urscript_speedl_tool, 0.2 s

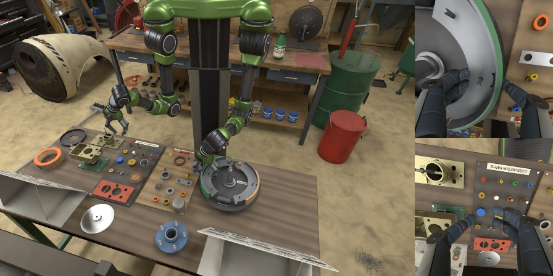R -473 827 949, 0 100 0, 100 0 -7, 27, tips 0 -23 145, 12 22 147, -12 22 147. L -14 927 746, 11 99 -5, -95 12 28, 46, tips 0 32 144, 12 -30 146, -12 -32 146. Base. Camera 998, -1 68 73, 100 1 0

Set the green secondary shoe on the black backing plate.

speedl(in_tool([0.000, 0.000, 0.000, 0.00, 0.00, 0.00]), a=5) # right
rq_move(199) # right
set_thumb([0.000, 0.000, 0.000]) # right
set_index([0.000, 0.000, 0.000]) # right
set_middle([0.000, 0.000, 0.000]) # right
speedl(in_tool([-0.001, 0.003, 0.011, 0.02, 0.03, 0.06]), a=5) # left
rq_move(193) # left
set_thumb([0.000, 0.000, 0.000]) # left
set_index([0.000, 0.000, 0.000]) # left
set_middle([0.000, 0.000, 0.000]) # left
set_base([0.000, 0.000, 0.00])
